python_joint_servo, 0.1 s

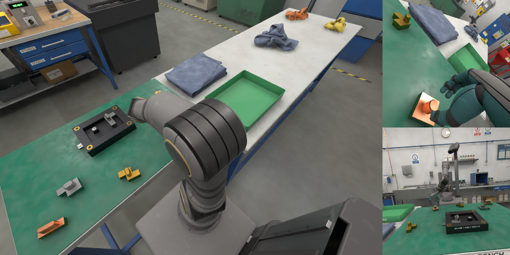R joints 26 -6 20 134 -44 53 106, 356 -124 65, 0 1 -100, 11 -99 -1, 34, tips 13 16 105, 20 62 106, 5 62 105. Torso joints 483. Base. Camera -7 106 598, 44 -43 -79, -70 -71 0
arm.servo_j([0.446, -0.112, 0.356, 2.336, -0.765, 0.925, 1.852])
arm.gripper.move(0.034)
arm.move_thumb(0.013, 0.016, 0.105)
arm.move_index(0.020, 0.062, 0.106)
arm.move_middle(0.005, 0.062, 0.105)
torso.move(0.483)
base.move(0.000, 0.000, 0.000)

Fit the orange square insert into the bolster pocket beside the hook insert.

arm.servo_j([0.447, -0.104, 0.357, 2.339, -0.772, 0.920, 1.862])
arm.move_index(0.020, 0.062, 0.105)
arm.move_middle(0.005, 0.063, 0.105)
